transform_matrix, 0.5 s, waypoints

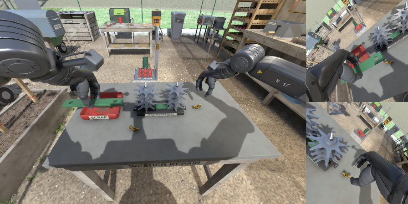R 601 -268 116, -2 5 -100, 97 23 0, 41, tips 15 15 125, 23 73 125, 6 71 126, -10 40 66, -21 39 60. L 450 177 200, 0 0 -100, -100 0 0, 25, tips 15 -26 125, 24 -66 126, 6 -67 126, -10 -43 56, -22 -42 51. Base. Head -3 34. Camera 150 -4 454, 75 -4 -66, -5 -100 1
right matrix: -0.234 0.972 -0.017 0.601 0.971 0.234 0.050 -0.268 0.053 -0.004 -0.999 0.116; gripper: 0.041; thumb: 0.015 0.015 0.125; index: 0.023 0.073 0.125; middle: 0.006 0.071 0.126; ring: -0.010 0.040 0.066; little: -0.021 0.039 0.060
left matrix: -0.001 -1.000 -0.003 0.450 -1.000 0.001 0.003 0.177 -0.003 0.003 -1.000 0.200; gripper: 0.025; thumb: 0.015 -0.026 0.125; index: 0.024 -0.066 0.126; middle: 0.006 -0.067 0.126; ring: -0.010 -0.043 0.056; little: -0.022 -0.042 0.051
base: 0.000 0.000 0.000
head: -0.047 0.590

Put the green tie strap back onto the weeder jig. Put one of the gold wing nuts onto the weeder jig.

right matrix: -0.238 0.971 -0.014 0.600 0.970 0.238 0.052 -0.270 0.053 -0.001 -0.999 0.058; gripper: 0.026; thumb: 0.015 0.027 0.123; index: 0.023 0.067 0.125; middle: 0.006 0.066 0.125; ring: -0.010 0.041 0.066; little: -0.021 0.040 0.060
left matrix: -0.001 -1.000 0.000 0.530 -1.000 0.001 0.002 0.048 -0.002 0.000 -1.000 0.214; gripper: 0.010; thumb: 0.018 -0.046 0.119; index: 0.023 -0.054 0.122; middle: 0.006 -0.059 0.123; little: -0.021 -0.042 0.051
head: -0.049 0.589
